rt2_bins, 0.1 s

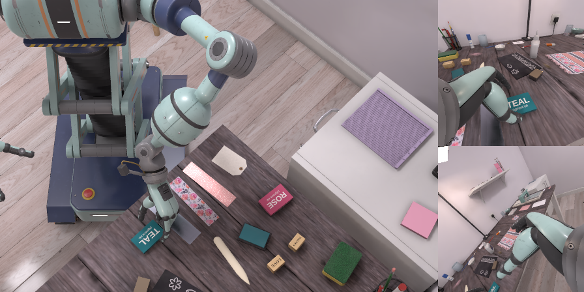R 542 -72 270, 42 82 -38, 89 -46 -1, 96, tips 15 -12 123, 21 106 124, 4 106 125, -13 107 122. L 595 226 44, 36 -35 -87, -71 -71 0, 45, tips 15 -6 124, 15 -87 125, 6 -44 75, -10 -40 66. Camera 1125 412 1597, -44 -1 -90, 0 100 -1

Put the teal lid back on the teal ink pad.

0 128 128 128 128 128 128 0 128 128 128 128 128 128 128 128 128 128 128 128 129 126 122 128 128 128 136 128 128 128 128 128 128 128 128 128 128 128 128
